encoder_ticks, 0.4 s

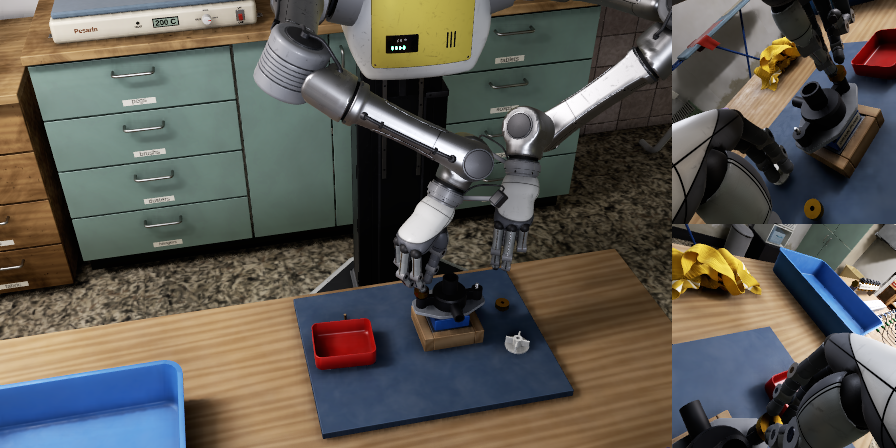R joints 90 32 -100 89 -113 90 -42, 604 -99 146, 0 0 -100, 53 -84 0, 6, tips 17 39 134, 26 62 135, 7 62 135, -11 43 71. L joints 89 47 -124 126 14 -53 115, 537 69 134, 0 0 -100, -93 38 0, 53, tips 13 -16 134, 25 -85 135, 7 -85 135, -11 -43 71. Torso joints 742. Base. Camera 1642 -366 1061, -80 9 -59, 13 99 -3
3069,2407,914,3063,768,3069,1567,6,17,39,134,26,62,135,7,62,135,-11,43,71,3065,2582,641,3487,2211,1443,3359,53,13,-16,134,25,-85,135,7,-85,135,-11,-43,71,742,0,0,2048

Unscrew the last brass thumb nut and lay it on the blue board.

3085,2457,870,3163,646,2921,1395,7,17,39,134,26,62,136,7,62,135,-11,43,72,3065,2582,641,3485,2212,1445,3358,53,13,-16,134,25,-85,135,7,-85,135,-11,-44,71,742,0,0,2048
